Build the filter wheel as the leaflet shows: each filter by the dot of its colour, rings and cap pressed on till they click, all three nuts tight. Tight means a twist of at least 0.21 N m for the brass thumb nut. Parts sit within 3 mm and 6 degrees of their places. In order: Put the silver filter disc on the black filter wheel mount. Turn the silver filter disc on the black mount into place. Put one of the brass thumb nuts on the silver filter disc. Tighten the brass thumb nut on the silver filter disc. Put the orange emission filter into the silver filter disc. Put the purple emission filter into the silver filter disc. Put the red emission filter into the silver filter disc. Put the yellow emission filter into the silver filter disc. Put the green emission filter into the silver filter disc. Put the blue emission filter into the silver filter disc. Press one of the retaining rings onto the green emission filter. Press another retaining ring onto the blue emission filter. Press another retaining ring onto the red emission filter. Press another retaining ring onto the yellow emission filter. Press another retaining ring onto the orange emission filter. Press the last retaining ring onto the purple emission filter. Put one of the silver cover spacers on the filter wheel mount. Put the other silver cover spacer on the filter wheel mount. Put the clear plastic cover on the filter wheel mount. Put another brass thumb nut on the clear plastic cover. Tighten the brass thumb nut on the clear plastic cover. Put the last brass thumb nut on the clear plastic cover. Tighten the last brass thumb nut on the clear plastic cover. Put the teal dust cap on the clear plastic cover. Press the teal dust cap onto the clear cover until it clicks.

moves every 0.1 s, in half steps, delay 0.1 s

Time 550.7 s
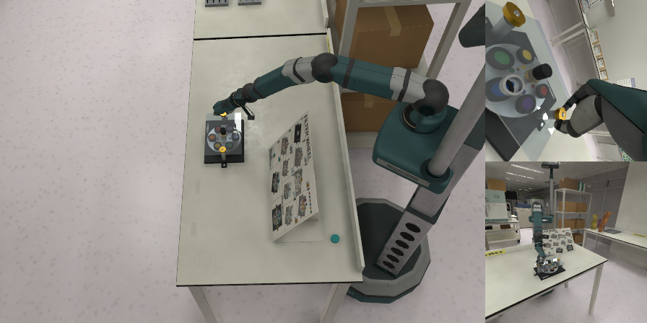C558 R458895554495593537400498490009t514530624i516565625m506543569e553789517

R498498505476528502500
R500498504477528503500m500500497
R500498504478528505500
R501498506478528505500
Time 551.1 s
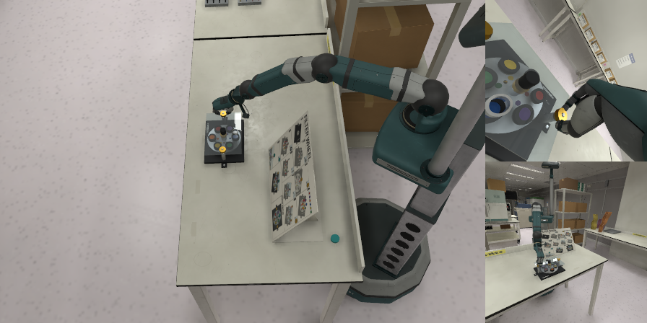C558 R458895554498597523400496508009t512530624i516564625m506543566e553790518

R501500506478528505500t507519494m500501498
R501500506479528507500
R503500505479528507500
R503500505479528507500
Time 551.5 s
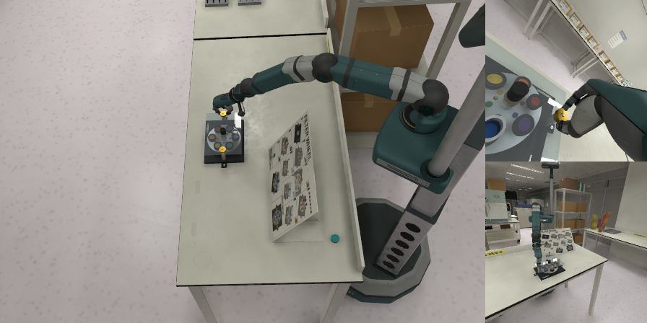C558 R458895554497600508404495529009t511530624i517564625m506544564e554791519

R503500505480528509500t509519494m500501499
R504500507481530510500
R504500507479530511500
R504502507479528511500
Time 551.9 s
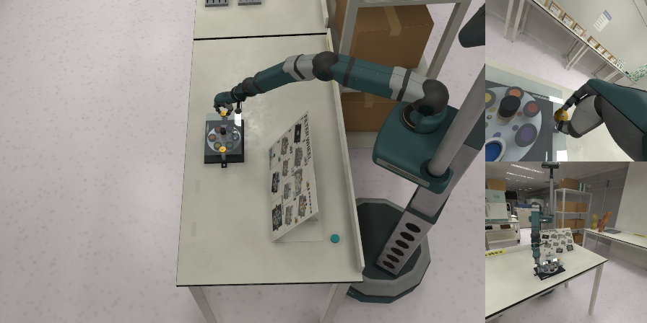C558 R458895554491599494413495549010t511530623i517565625m506545563e554790520

R503502505481528510500t511519494
R505502504480528513500
R506502506480528513500
R506502506480528513500
